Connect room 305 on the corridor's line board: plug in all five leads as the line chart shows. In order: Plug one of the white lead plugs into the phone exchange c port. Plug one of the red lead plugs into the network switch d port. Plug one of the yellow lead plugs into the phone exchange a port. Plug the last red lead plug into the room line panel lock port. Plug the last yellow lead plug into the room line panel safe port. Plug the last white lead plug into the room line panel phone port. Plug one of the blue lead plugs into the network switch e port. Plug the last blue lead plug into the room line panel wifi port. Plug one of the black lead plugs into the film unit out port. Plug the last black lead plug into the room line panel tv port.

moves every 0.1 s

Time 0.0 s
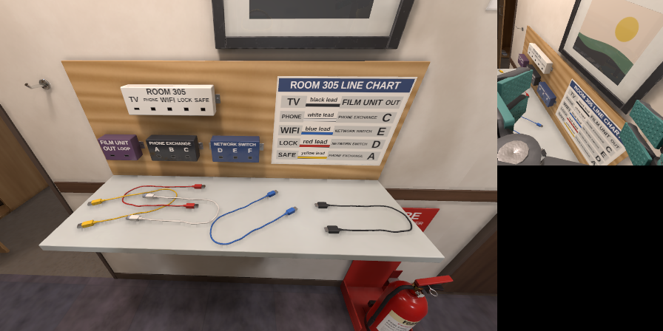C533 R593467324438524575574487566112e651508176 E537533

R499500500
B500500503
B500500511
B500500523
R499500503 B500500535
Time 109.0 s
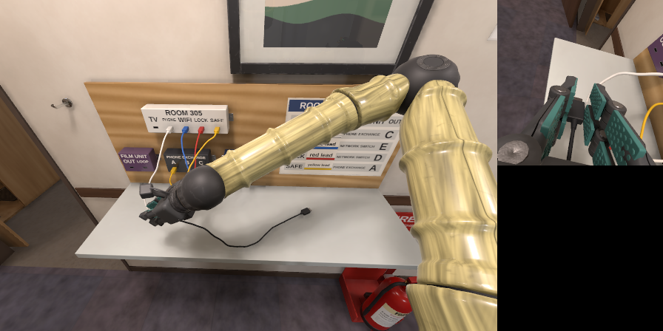C536 R435605339430565529527487595020e588528358 E493536

R460495501500520504500
R463498502500519504500
R466499502500519504500
R468499503501519504500
R468500503501519504500
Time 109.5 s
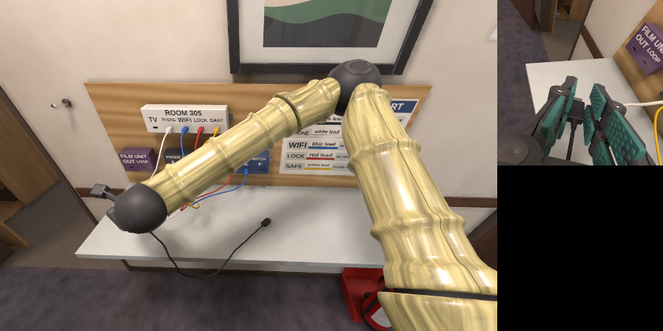C536 R418603340438561550556490582020e556531363 E493536

R468501503501519503500
R468501504501519503500
R468500505502519504500
R469501506502519504500
R472502510503519503500
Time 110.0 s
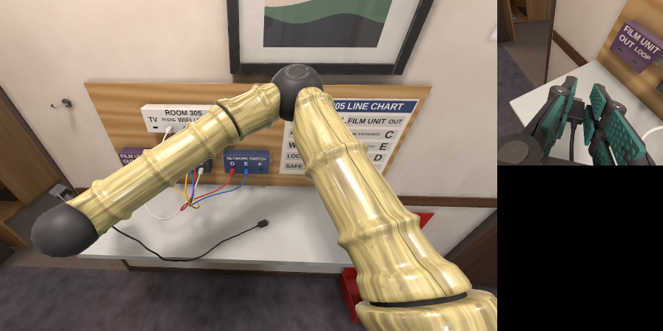C536 R399604343457556571584494554020e525533360 E493536

R475503516504519503500
R478505522504519504500
R481507528505519504500
R484509534506518503500
R487511540507518503500
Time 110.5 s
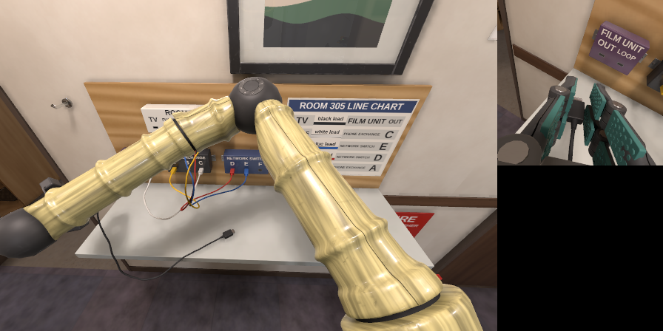C536 R389607358482547587598497522020e504538355 E493536

R491513547508517503500
R495514550508515502500
R497512546507512502500
R498510539506509501500e490517500
R499507529504505501500e496516503
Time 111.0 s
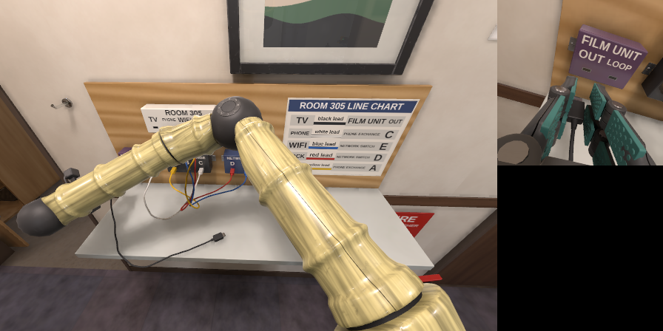C536 R386612379501536593600500499020e494547353 E493536

R501506521502503500500e500509503
R502503512
hold
hold
hold
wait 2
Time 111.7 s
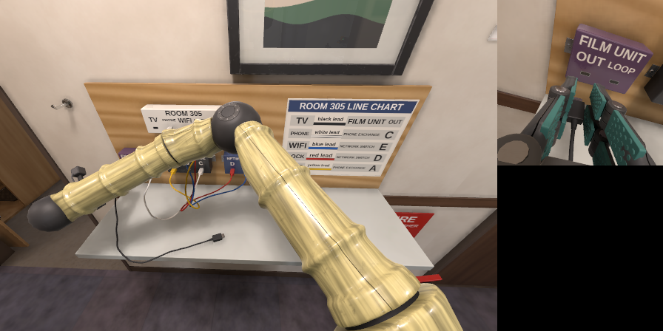C536 R386614384503535594600500496020e494550354 E493536

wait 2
R501499499
hold
R500500500
hold
R501498505
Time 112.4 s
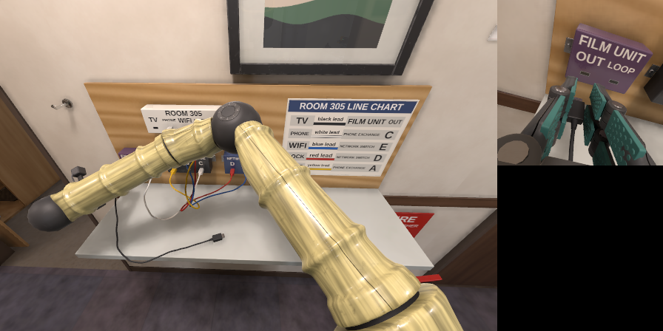C536 R386614384503535594600500496020e494550354 E493536

R502493513500501500500
R502490519500502500500
R502491519
R501494515500501500500
R501496512
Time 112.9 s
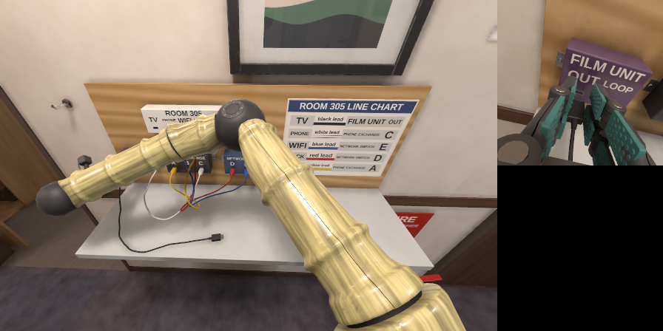C536 R387610393506535594600500494020e496549355 E493536

R501498510
R500500509
R500500507
hold
R501501504
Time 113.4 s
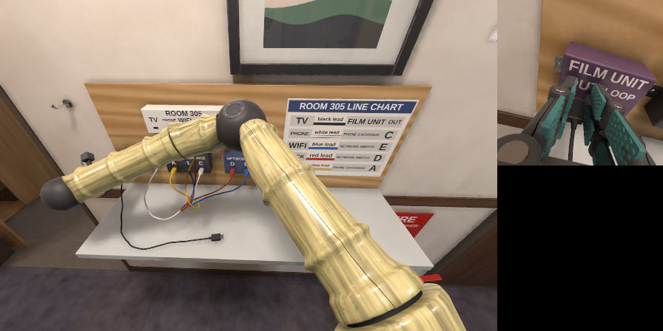C536 R387610396506535593600500494020e497549355 E493536

R502501504
hold
R501501506501500500500
R501501510502501500500
R501501512502501500500
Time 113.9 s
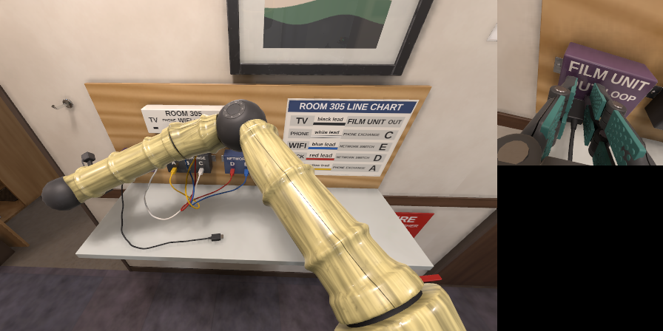C536 R387610397506534594600500494020e496549356 E493536

R502501512503500500500
R502501509
hold
R501501507501501500500
R501500502500501500500
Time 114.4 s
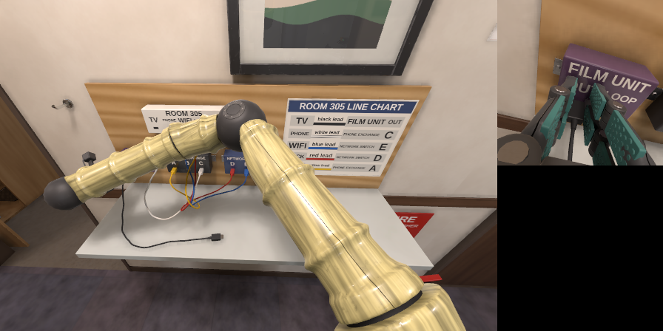C536 R387610398506533594600500494020e497549356 E493536

R501500499
hold
R501500499
hold
hold
R501500499499500500514
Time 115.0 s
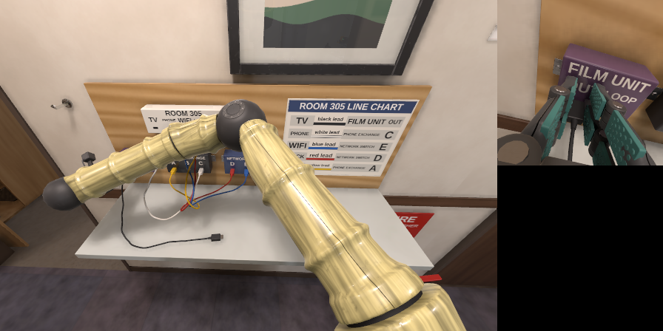C536 R387610397505533594600500494020e497549355 E493536

hold
hold
hold
R500495495
R501486487499501500500
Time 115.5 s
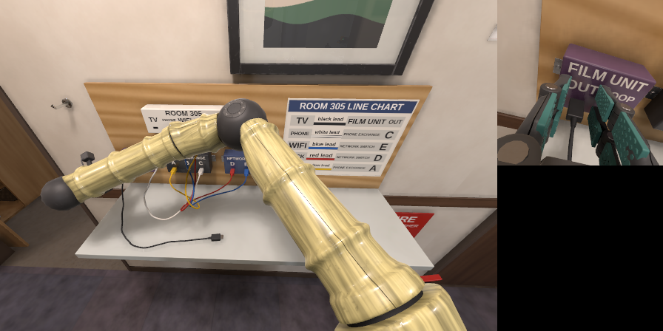C536 R387609396506534594600500494034e497549355 E493536

R503479475495501499500
R506479463490502499500
R510483456487502499500
R512488453485502499500e507488499
R514491451484504498500e504475492
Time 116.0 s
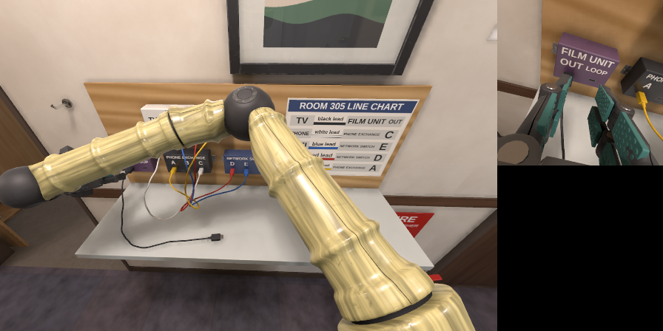C536 R392600374509553584600497491034e500542355 E493536

R518494451484505498500e503464487
R522497453485506498500e504462486
R528501457486508498500e505459483
R534505461487510497500e507466486
R539508465489512497500e510473489
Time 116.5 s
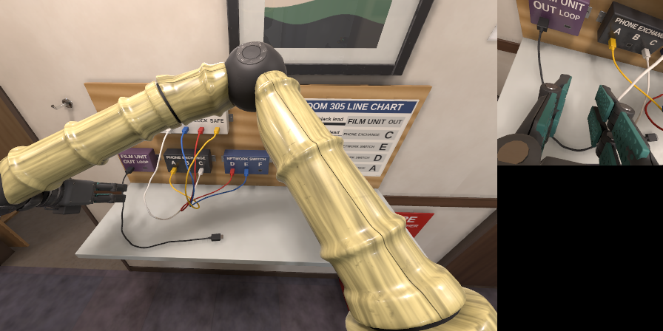C536 R405600353520570569598491482034e503522347 E493536

R542512471491513497500e511479492
R544515477493514496500e510478491
R546516481494515496500e511479492
R547517484495516496500e514489499
R548517488496517497531e514488498
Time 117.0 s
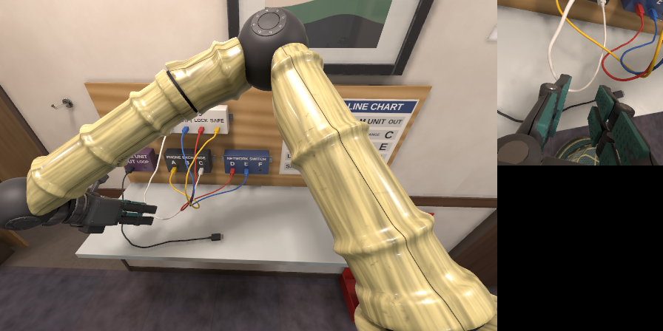C536 R431608340541575552588482457034e510512344 E493536

R549518493497518498500e515484495
R547515496498519499500e517489499
R544514498499519499500e520498506
R540513504501519500500e517494502
R537512507502519500500e511485492
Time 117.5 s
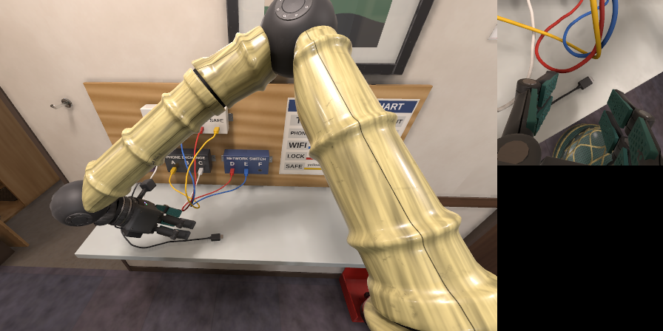C536 R455616339556575535569481430065e519506343 E493536

R534509508503519500500e511486493
R531510509504518500500e514496502
R528512511504516500500
R524514511503514500500
R517513507502510500500
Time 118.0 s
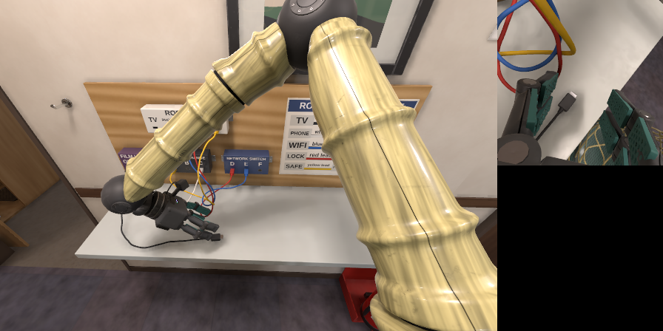C536 R470622344564573522545486412065e525504344 E493536

R510513504502506500500
R505510502501503500500
hold
R500501500
hold
hold
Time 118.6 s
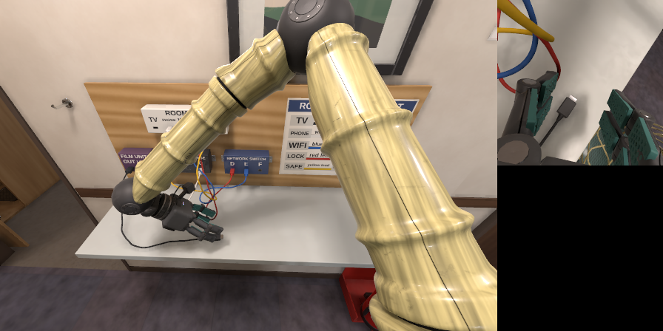C536 R472626345565573520542488410065e526505345 E493536

hold
R500503497502500496479
R500506495503500492500
R499508495505500488500
R500509497506499485500
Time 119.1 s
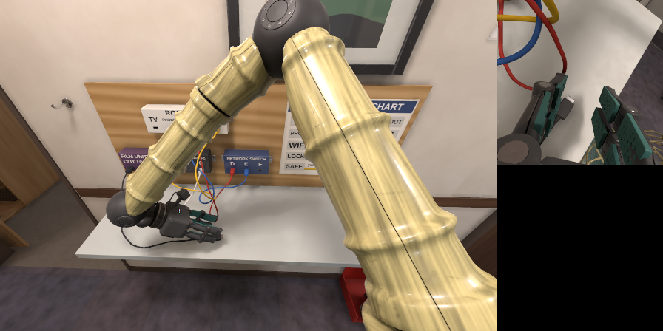C536 R472628344573565523540487409044e516507343 E493536

R501510501506499484500e457514491
R500509504506499484500e461517493
R500509505506499486500
R500508504505499488500
R501508503504499491500e481516500
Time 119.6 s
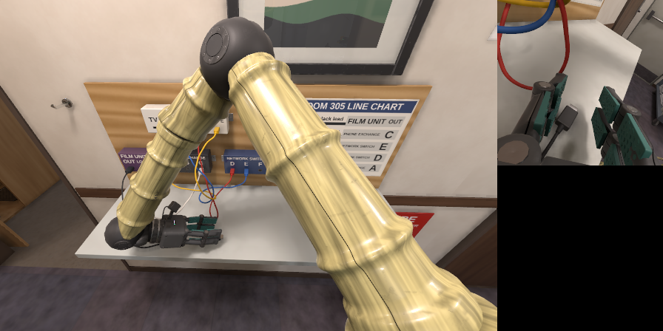C536 R472633346587538530538486409044e496515339 E493536

R500510503503499494500e490518506
R500512502e494515506
R501511500
R500505499500500499500
R500502500
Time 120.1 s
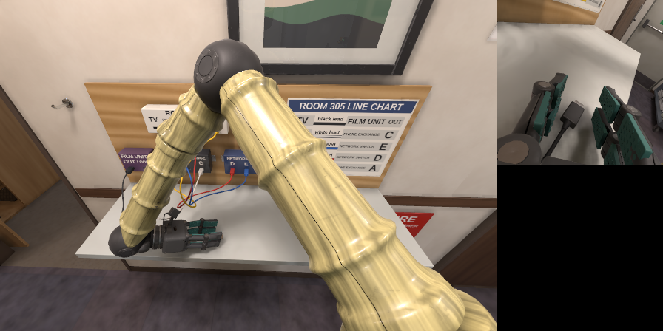C536 R472637347589533532538486408044e492521341 E493536

hold
hold
hold
hold
hold
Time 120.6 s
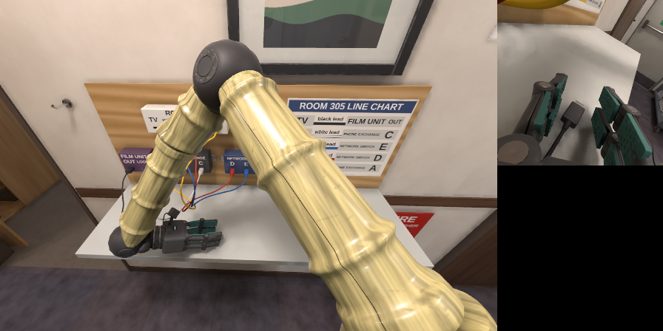C536 R472637347589533532538487408044e492521341 E493536

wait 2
R501502500
R501503501
hold
R501503500499500501460
R501503500499500501460
R501503500499500500460
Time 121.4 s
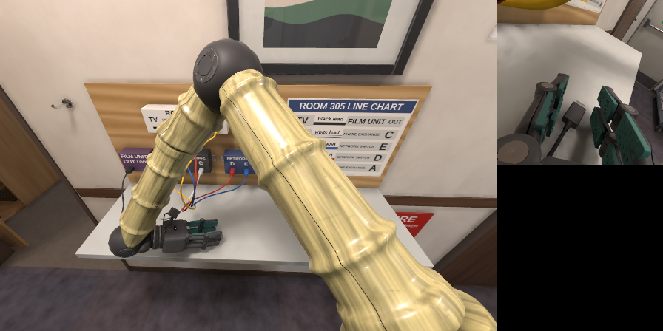C536 R472637347588534533538488409032e492521340 E493536

R502503499498501500468
R501502499
R501502499499500500500
R501500498
R500488495498499501500
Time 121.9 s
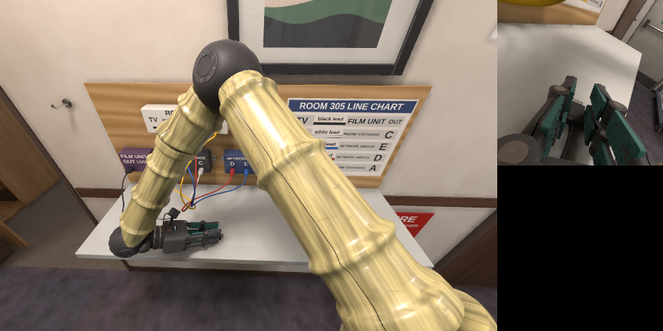C536 R472638347588534532538487409021e492521340 E493536

R498475492497498503500
R495464487496494507500e524469494
R492461484494491510500e531464492
R490465484492489511500e525457480
R488470486491488511500e523460478
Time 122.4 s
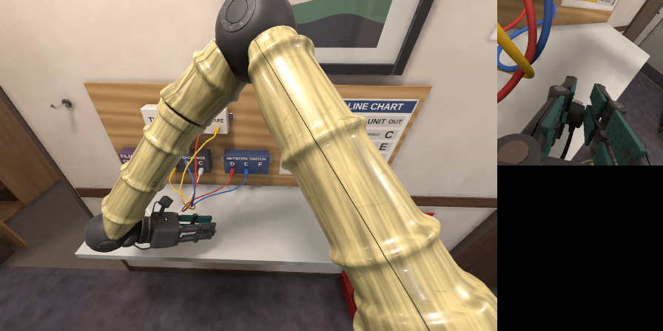C536 R469621340578549539552485416021e504504335 E493536

R485470487492487510500
R483468490492486510500
R480466493493485509500
R476464495495484507500
R471461498497483505500e521486494
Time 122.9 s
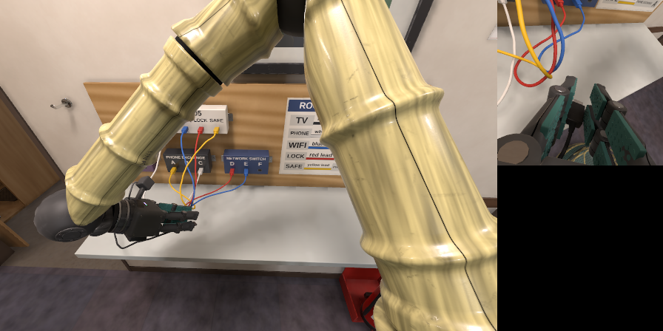C536 R460605335558565549573485433021e518490329 E493536

R468459502498482505500e518488494
R467458506501482504500e513487491
R466458508503483503500
R465461512505483502500
R465463519507483502500
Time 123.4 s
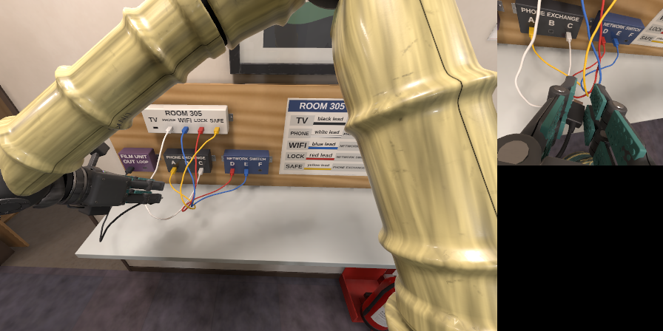C536 R440581338533568566592491463021e525484324 E493536

R468467528509483502500
R470471535511484502500
R474478542513486501500
R479485548515488500500
R484493551517491501500
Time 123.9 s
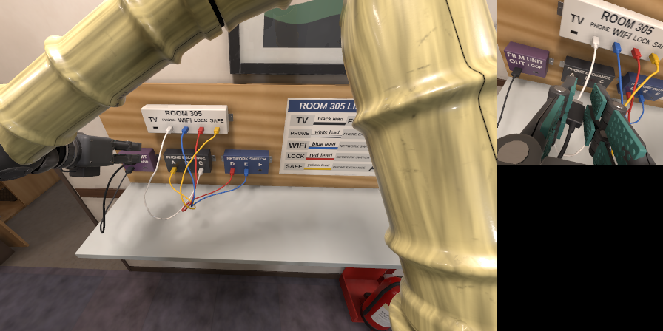C536 R425567358512553584599497488021e525481322 E493536

R489500551516493501500
R493506546513494500500
R495510538510496500500
R498512526506498501500
R500511516
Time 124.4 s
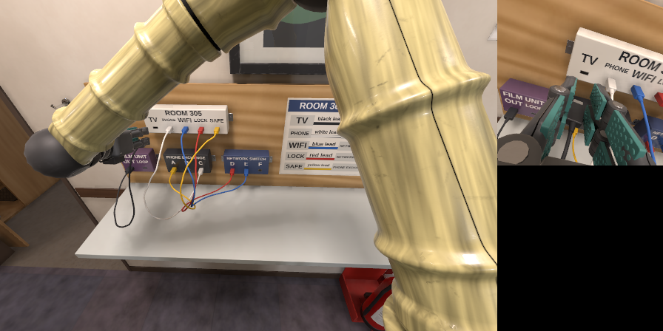C536 R421569379504535593600500496021e521485325 E493536

R501507508
hold
hold
R500500500
hold
hold
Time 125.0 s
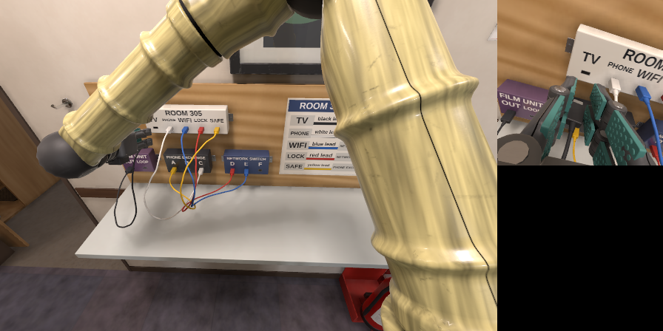C536 R421571382503535594600500496021e521486326 E493536

R501497508500498500500
R502493516500496500500
R504491521500496500500
R504492520501496500500
R502494516
